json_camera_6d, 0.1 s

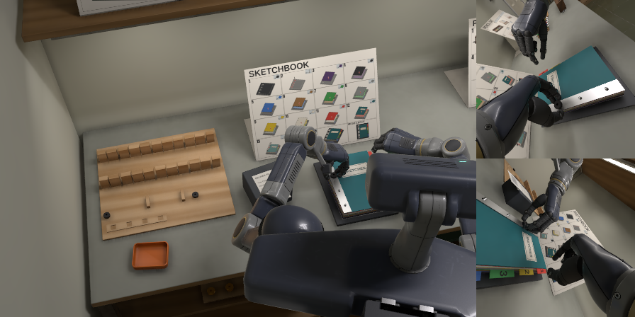R 429 -18 1707, -28 17 95, -87 -45 -17, 9, tips 15 30 124, 15 64 126, 6 44 74, -10 40 66, -21 39 60. L 287 47 1706, 4 64 77, -91 33 -23, 21, tips 15 -29 124, 24 -65 125, 7 -64 126, -10 -43 56, -22 -41 51. Base. Camera 1422, -4 -63 -77
{"right": {"position": [0.429, -0.018, 1.707], "rotation": [-0.398, 0.874, -0.277, -0.875, -0.453, -0.172], "gripper": 0.009, "thumb": [0.015, 0.030, 0.124], "index": [0.015, 0.064, 0.126], "middle": [0.006, 0.044, 0.074], "ring": [-0.010, 0.040, 0.066], "little": [-0.021, 0.039, 0.060]}, "left": {"position": [0.287, 0.047, 1.706], "rotation": [0.403, 0.696, -0.594, -0.914, 0.334, -0.229], "gripper": 0.021, "thumb": [0.015, -0.029, 0.124], "index": [0.024, -0.065, 0.125], "middle": [0.007, -0.064, 0.126], "ring": [-0.010, -0.043, 0.056], "little": [-0.022, -0.041, 0.051]}, "base": [0.000, 0.000, 0.000]}

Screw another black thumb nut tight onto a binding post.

{"right": {"position": [0.430, -0.018, 1.707], "rotation": [-0.399, 0.874, -0.277, -0.875, -0.453, -0.172], "gripper": 0.009, "thumb": [0.015, 0.030, 0.124], "index": [0.016, 0.064, 0.126], "middle": [0.006, 0.044, 0.074], "ring": [-0.010, 0.040, 0.066], "little": [-0.021, 0.039, 0.060]}, "left": {"position": [0.289, 0.048, 1.706], "rotation": [0.733, 0.505, -0.456, -0.679, 0.583, -0.446], "gripper": 0.021, "thumb": [0.015, -0.029, 0.124], "index": [0.024, -0.065, 0.125], "middle": [0.007, -0.063, 0.125], "ring": [-0.010, -0.042, 0.056], "little": [-0.021, -0.041, 0.051]}, "base": [0.000, 0.000, 0.000]}
